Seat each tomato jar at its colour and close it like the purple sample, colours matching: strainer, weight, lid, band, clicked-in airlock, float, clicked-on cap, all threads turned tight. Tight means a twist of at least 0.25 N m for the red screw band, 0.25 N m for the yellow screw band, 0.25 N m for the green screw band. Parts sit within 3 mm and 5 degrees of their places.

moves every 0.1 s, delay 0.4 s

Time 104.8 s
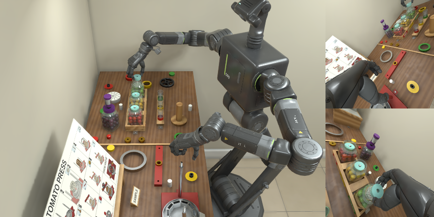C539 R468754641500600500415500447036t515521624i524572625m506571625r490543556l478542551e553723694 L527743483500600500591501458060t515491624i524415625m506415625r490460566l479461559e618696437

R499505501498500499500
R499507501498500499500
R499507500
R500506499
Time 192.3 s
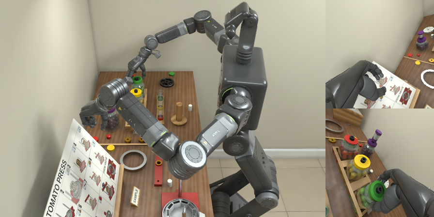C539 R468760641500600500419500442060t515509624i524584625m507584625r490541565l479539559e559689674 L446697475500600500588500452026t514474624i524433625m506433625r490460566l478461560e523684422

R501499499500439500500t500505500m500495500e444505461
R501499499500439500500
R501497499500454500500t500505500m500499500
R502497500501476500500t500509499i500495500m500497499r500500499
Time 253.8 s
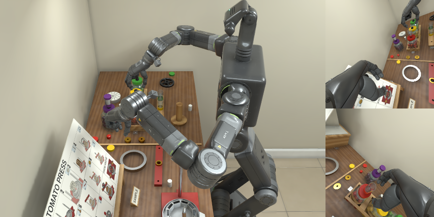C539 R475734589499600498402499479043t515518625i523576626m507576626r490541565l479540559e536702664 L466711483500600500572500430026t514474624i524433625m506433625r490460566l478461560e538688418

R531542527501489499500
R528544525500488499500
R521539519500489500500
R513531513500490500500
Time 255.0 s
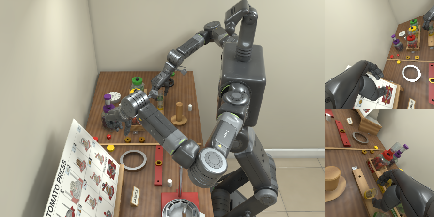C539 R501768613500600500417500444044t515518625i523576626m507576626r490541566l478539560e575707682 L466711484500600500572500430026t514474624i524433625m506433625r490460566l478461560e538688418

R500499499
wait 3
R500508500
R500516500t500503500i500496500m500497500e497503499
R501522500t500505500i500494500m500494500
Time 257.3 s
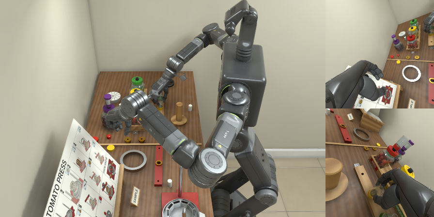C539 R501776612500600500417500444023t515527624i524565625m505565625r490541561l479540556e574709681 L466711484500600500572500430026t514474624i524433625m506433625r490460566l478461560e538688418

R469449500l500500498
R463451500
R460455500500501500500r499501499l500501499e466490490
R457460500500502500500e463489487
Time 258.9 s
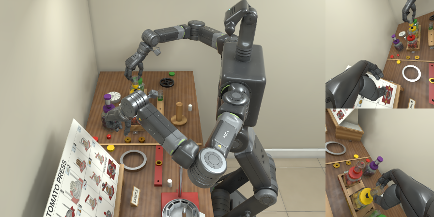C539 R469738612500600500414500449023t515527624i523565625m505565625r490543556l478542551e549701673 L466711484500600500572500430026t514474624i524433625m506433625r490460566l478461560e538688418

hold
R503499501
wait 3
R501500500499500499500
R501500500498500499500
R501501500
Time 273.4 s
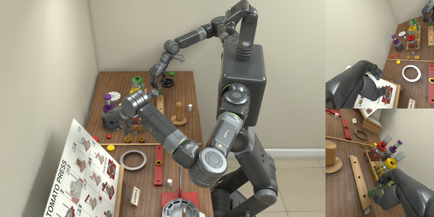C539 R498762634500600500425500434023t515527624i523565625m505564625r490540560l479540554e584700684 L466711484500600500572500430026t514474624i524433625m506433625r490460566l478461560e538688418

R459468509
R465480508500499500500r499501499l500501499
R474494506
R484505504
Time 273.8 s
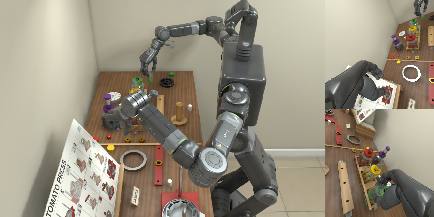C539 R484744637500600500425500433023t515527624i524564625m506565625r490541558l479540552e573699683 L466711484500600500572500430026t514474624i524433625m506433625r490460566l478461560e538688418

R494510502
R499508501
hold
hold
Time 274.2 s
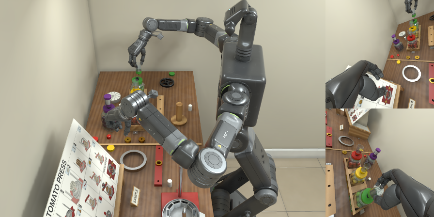C539 R470735640500600499426500432023t515527624i524564625m506565625r490542556l478541551e560699679 L466711484500600500572500430026t514474624i524433625m506433625r490460566l478461560e538688418

hold
hold
hold
R502499501
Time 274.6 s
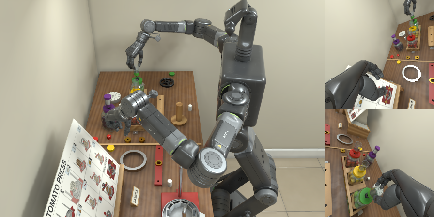C539 R468738641500600499426500433023t515527624i524564625m506565625r490542556l478542551e558700678 L466711484500600500572500430026t514474624i524433625m506433625r490460566l478461560e538688418

hold
R502499500
hold
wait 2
R501501500
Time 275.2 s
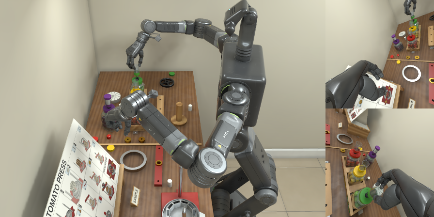C539 R468738641500600500426500433023t515527624i524564625m506565625r490542556l478542551e558700678 L466711484500600500572500430026t514474624i524433625m506433625r490460566l478461560e538688418

R501503500
R501506500
R501507500
R501510500
R501511500
R501510500
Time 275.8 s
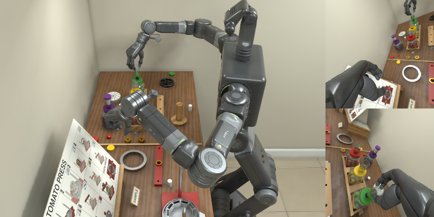C539 R468739641500600500426500433023t515527624i524564625m506565625r490542556l478542551e559700678 L466711484500600500572500430026t514474624i524433625m506433625r490460566l478461560e538688418

R501506500
R501502500
hold
hold
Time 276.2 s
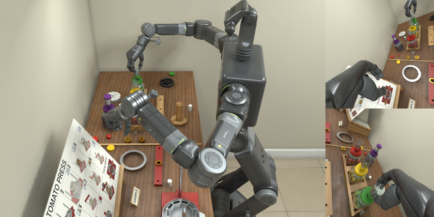C539 R468744641500600500426500433023t515527624i524564625m506565625r490542556l478542551e559702678 L466711484500600500572500430026t514474624i524433625m506433625r490460566l478461560e538688418

R501502500t503538483i496480492m499482492r500501500
Rt505546476i496475490m499477489
R501503501t506547474i496474489m499477488
R501504501
R502506501i493477490m498476488
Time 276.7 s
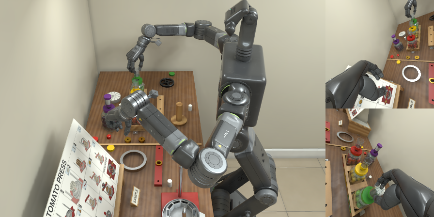C539 R468744641500600500426499433023t515527624i524564625m506565625r490542556l478542551e559702678 L466711484500600500572500430026t514474624i524433625m506433625r490460566l478461560e538688418

R502508501
R502510501t516546475i491481491m495473487
R501512502m502471485
R501514502
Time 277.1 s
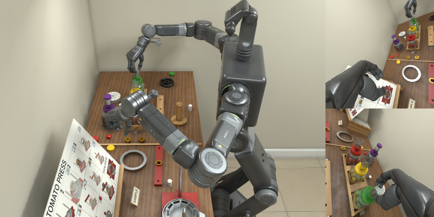C539 R468744641499600500426499433021t512527623i528562624m510566625r490543556l478542551e559702678 L466711484500600500572500430026t514474624i524433625m506433625r490460566l478461560e538688418

R501516503t514543475i493479490
R501517503t510543476i494479491m503473487
R500517502
Ri490483492
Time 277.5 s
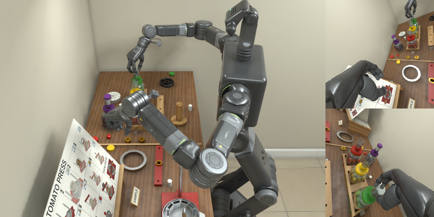C539 R469745641499600499426499433018t510530622i528559624m503568626r490543556l478542551e560703678 L467711483500600500572500430026t514474624i524433625m506433625r490460566l478461560e538688418

hold
R499517502
Ri495479491m505474488
hold
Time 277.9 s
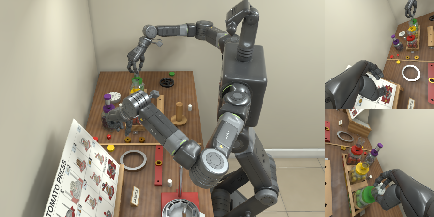C539 R469745641498600499426498433017t513531622i530558623m501566625r490543556l478542551e560703678 L467711483500600500572501430026t514474624i524433625m506433625r490460566l478461560e538688418

hold
hold
R500507500501499497500
R499499499
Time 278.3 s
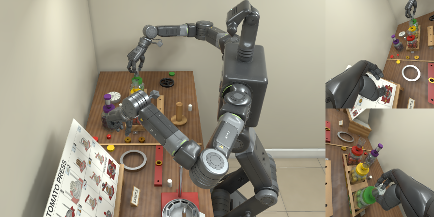C539 R469745641498600499426498432019t511531622i525561624m501567625r490543556l478542551e560703678 L467711483500600501572501430026t514474624i524433625m506433625r490460566l478461560e538688418

R498496499
R499495499
hold
R501496499m499472485
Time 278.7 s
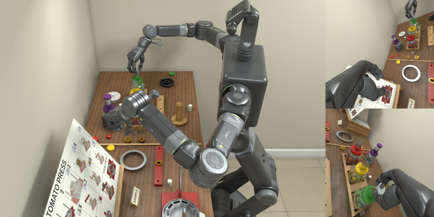C539 R469745641498600499426498433019t514530623i529561624m505568626r490543556l478542551e560703678 L467711483500600500572500430026t514474624i524433625m506433625r490460566l478461560e538688418

Re498495500
hold
R501496500
hold
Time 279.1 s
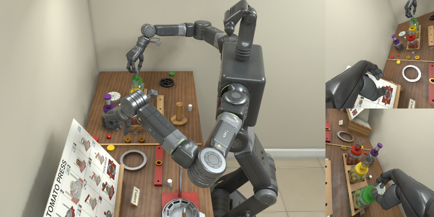C539 R468744641500600500426500432019t514531623i529561625m505568626r490543556l478542551e559703678 L466711484500600500572500430026t514474624i524433625m506433625r490460566l478461560e538688418

R502495500
R502494500
R501493499500497500500
R501494499500493500500
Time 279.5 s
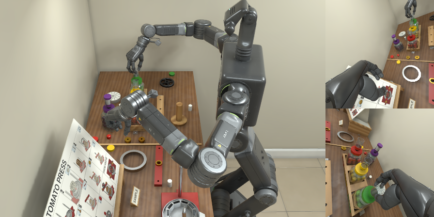C539 R468744641500600500426500432019t513531622i529562625m507569626r490543556l478542551e559702678 L466711484500600500572500430026t514474624i524433625m506433625r490460566l478461560e538688418

R501495499500492500500
R501497500500495500500
R501499499
R501502500
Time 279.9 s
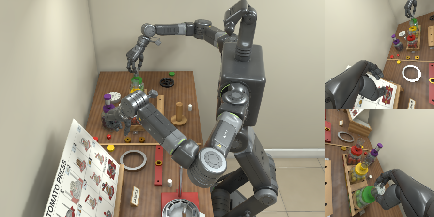C539 R468744641500600500427500432019t513531622i529561625m507569626r490543556l478542551e559701678 L466711484500600500572500430026t514474624i524433625m506433625r490460566l478461560e538688418

R502502500
R502500500t510542476m498470485
hold
Rt509537481i492482492m499473487r500501499
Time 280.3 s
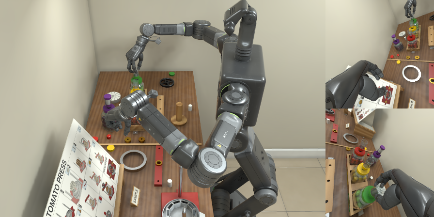C539 R468744641500600500432500426019t513531622i529561625m507569626r490543556l478542551e558702677 L466711484500600500572500430026t514474624i524433625m506433625r490460566l478461560e538688418

Rt509534484i492483493m500475488
Rt510539480i492481491m499473486
Rt508533485i492484493m497475489
Rt509535483i493483493
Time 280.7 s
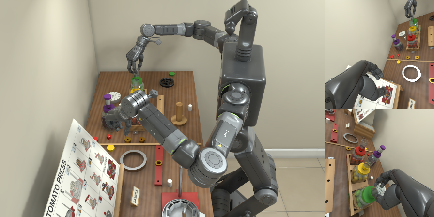C539 R468744641500600500432500426019t513531622i529561625m506569626r490543556l478542551e558702677 L466711484500600500572500430026t514474624i524433625m506433625r490460566l478461560e538688418

Rt509540479i495480491m506477489
R500500500t505528489i497486495m504483493
Rt500507498i499496499m499495499
Rt497499500i498500500m495500500
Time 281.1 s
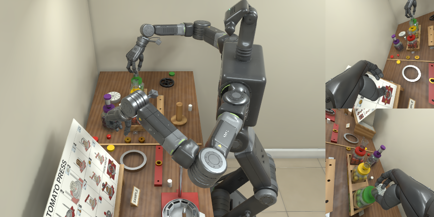C539 R469745641500600500433500426019t514531623i526562625m499566625r490544556l478542551e558702677 L466711484500600500572500430026t514474624i524433625m506433625r490460566l478461560e538688418

Ri499501500m497501500
Rt500499500i499502500m499502500
Rt500499500i499503500m499502500
Rt501493500i499508500m501507499r500499502l500499501
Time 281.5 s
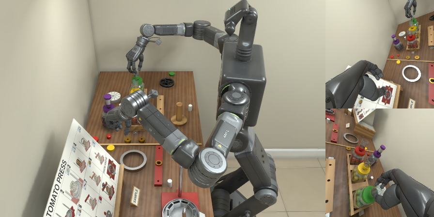C539 R468745641500600500433500426021t515530623i527563625m503567626r490544556l478542551e558702677 L466711484500600500572500430026t514474624i524433625m506433625r490460566l478461560e538688418

Rt501490500i499510500m503507499r500498506l501497503
Rt501491501i499508500m504504500r500499504l501498505
Rt500497501i499503500m504500500r500497504l500499503
R501496500m504499500r500498504l500500502
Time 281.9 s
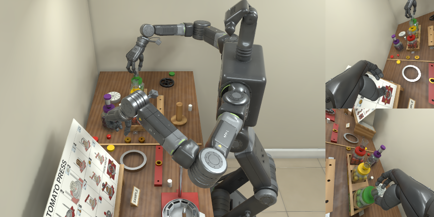C539 R468745641500600500433500426026t514527623i526566625m500569626r490544556l478542551e557702677 L466711484500600500572500430026t514474624i524433625m506433625r490460566l478461560e538688418

R501487500t500502500r500499505l500500502
R501477500500499500500t500505500i499497500m502497500l501500504
R502471500500495500500t500505500i500496500m500495500
R506471499500491500500t500505500i500496500m500495500
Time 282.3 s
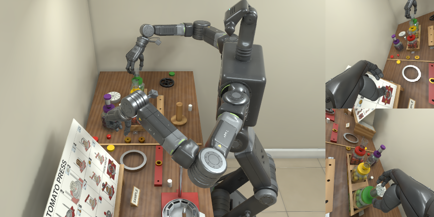C539 R468745641500600500432500426043t515517624i525575625m503576625r490542560l479539555e557702677 L466711484500600500572500430026t514474624i524433625m506433625r490460566l478461560e538688418

R512478496500486500500t501507499i500497500m500497499
R520486493500482500500t500499500i500501500m500499500
R530496490500480500500t500506499i499497500m500497500
R539503488500480500500t501518495i499491498m500491497r500500497l500500498
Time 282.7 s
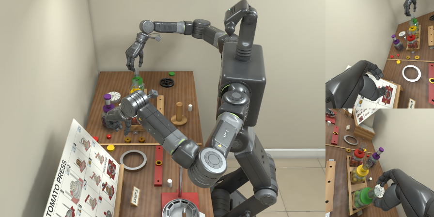C539 R468738641500600500434500425036t515522624i524572625m506572625r490540566l479539559e556700677 L466711484500600500572500430026t514474624i524433625m506433625r490460566l478461560e538688418

R546510485500481500500t500499500i500501500m500501500r500500501l500500501e526500510
R550515484500481500500i501502501r500500501l500500501
R553520483500482499500
R551523483499483499500
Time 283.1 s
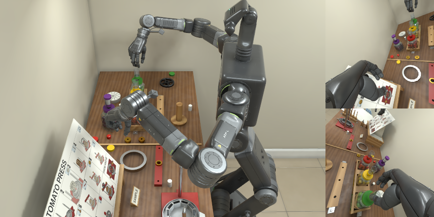C539 R475732638500600500452500412029t515525624i524570625m506569625r490540566l479539559e557699678 L466711484500600500572500430026t514474624i524433625m506433625r490460566l478461560e538688418

R550525483499484499500
R549527483499485500500
R548528484500485500500
R548531484500485499500
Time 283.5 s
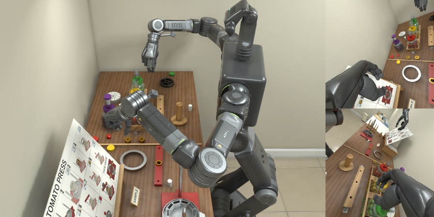C539 R491736633499600501473500404027t515527624i524569625m506569625r490540566l479539560e568700681 L466711484500600500572500430026t514474624i524433625m506433625r490460566l478461560e538688418

R546532485500484499500
R544533485500484500500
R542535486500483500500
R541537486499482500500
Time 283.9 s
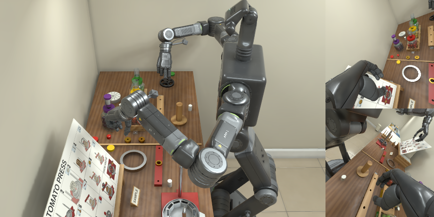C539 R513748626500600500497500400030t515524624i524569626m506570625r490540566l479539560e579700684 L466711484500600500572500430026t514474624i524433625m506433625r490460566l478461560e538688418

R535537488499481499500
R529534491500481500500e494509498
R518528494500482500500
R510521497500485500500
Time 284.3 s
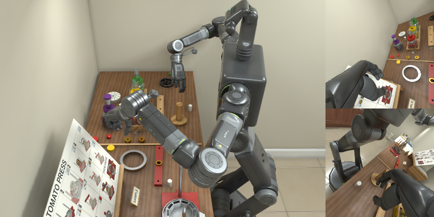C539 R528760621500600500516500401030t515524624i524569626m506570625r490540566l479539560e585701684 L466711484500600500572500430026t514474624i524433625m506433625r490460566l478461560e538688418

R503512499500491499500
R501505500
hold
hold
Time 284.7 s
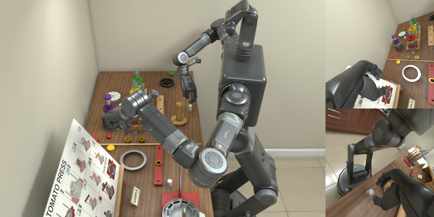C539 R542774616500600500540500408030t515524624i524569626m506570625r490540566l479539560e584704683 L466711484500600500572500430026t514474624i524433625m506433625r490460566l478461560e538688418

hold
R500499500
hold
R499499500
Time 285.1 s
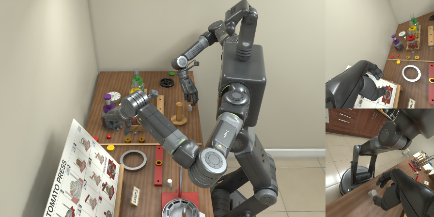C539 R543778616501600500550500413030t515524624i524569626m506570625r490540566l479539560e582707683 L466711484500600500572500430026t514474624i524433625m506433625r490460566l478461560e538688418

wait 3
R499506500
R499513501t500502501i500496500m500498501
R500517501t500504501i500494500m500496501
R500516501t500505500i500494500m500495500
R500511500t500506500i500493500m500494500
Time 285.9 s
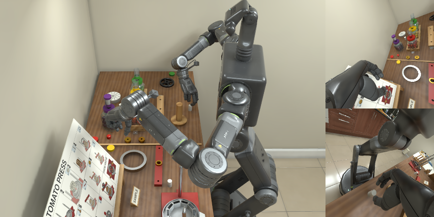C539 R543778616501600500550500413030t515524624i524569626m506570625r490540566l479539560e582707683 L466711484500600500572500430026t514474624i524433625m506433625r490460566l478461560e538688418

Rt500505500i500494500m500494500
R500501500t500504500i499493500m500494500
R500501500t500500499i499498499m500494499
Rm500494499
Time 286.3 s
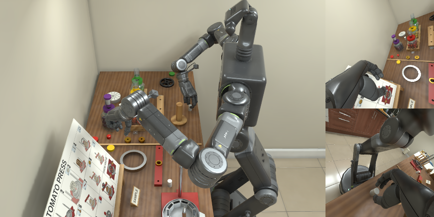C539 R543783616501600500550500413024t515527625i524565626m506567626r490540566l479539560e581709682 L466711484500600500572500430026t514474624i524433625m506433625r490460566l478461560e538688418

Rt501507498i499495498m500499499
Rt501513497i499493499m500498499r500500497l500500498
Rt501515497l501500497
Rt501513497i499493498m500496498r500500497
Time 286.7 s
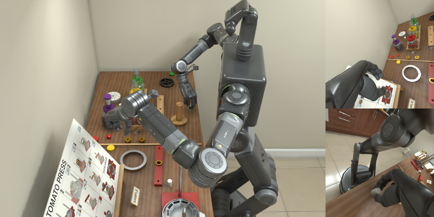C539 R542785616501600500550500413014t515530625i524559626m506560626r490540566l479539560e580710682 L466711484500600500572500430026t514474624i524433625m506433625r490460566l478461560e538688418

R501495500t502513496i499492497m500495497r500500497l501501497
R501486501t502514496i498491497m499494497r500500497
R496473502500504501500r500500497l500500498
R488463504500511500500t502515496r500500497l500500498
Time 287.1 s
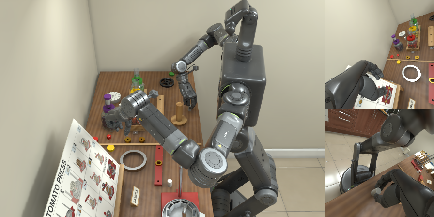C539 R542785616501600500550500413012t514532624i524558626m506559626r490540564l479539558e580710682 L466711484500600500572500430026t514474624i524433625m506433625r490460566l478461560e538688418

R479456507500516500500l500500498
R470454510500517500500i498490496m500494497r500501497l500501498
R464456512500515500500
R461458514500513500500
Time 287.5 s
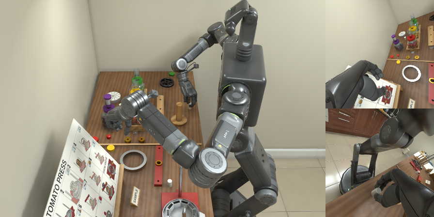C539 R543782616500600500550500413011t514532624i524558626m506559625r490540561l479540555e582708683 L466711484500600500572500430026t514474624i524433625m506433625r490460566l478461560e538688418

R458460515500512500500t503516495i498491497m500494498r499501499l500501499
R457461515500511500500
R455463515500510500500e476497497
R455464515500510500500t503515495r500501499e474496496
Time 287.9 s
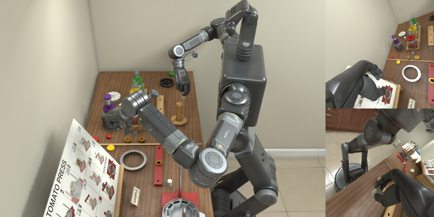C539 R532764619500600500529500404011t514532625i524557626m506559625r490541557l479541552e583702684 L466711484500600500572500430026t514474624i524433625m506433625r490460566l478461560e538688418

R454466516500511500500e471497494
R453468516500511500500e468497492
R452470517501511500500
R451472517501512500500
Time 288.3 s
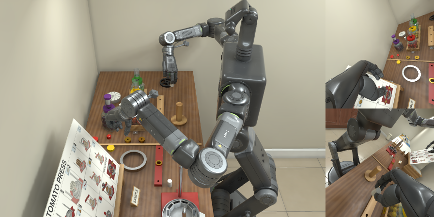C539 R515748625500600500514500401011t514532624i524558626m506559625r490542557l478542552e576701683 L466711484500600500572500430026t514474624i524433625m506433625r490460566l478461560e538688418

R450475517501513500500
R449477518500515501500
R452485517500516501500
R459494515500517501500
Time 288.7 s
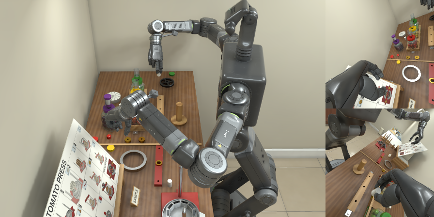C539 R499737630501600499502499400011t514532624i524558626m506559625r490542556l478542551e564700680 L466711484500600500572500430026t514474624i524433625m506433625r490460566l478461560e538688418

R471504510501516501500e488496494
R484511506501514501500
R494512503501509501500
R499509502
